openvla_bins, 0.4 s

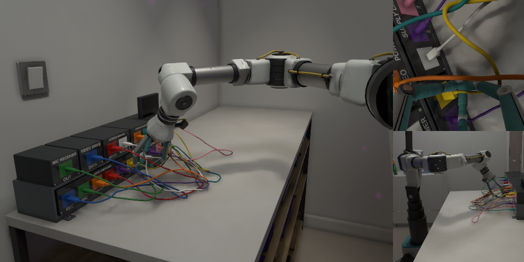R -171 107 994, -43 70 57, 9 66 -75, 2, tips 0 -7 198, 4 2 198, -3 10 197. Base. Camera 393, -1 -97 -25

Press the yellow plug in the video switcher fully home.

131 128 125 128 127 127 32 128 123 129 130 129 129 125 126 128 128 128 128
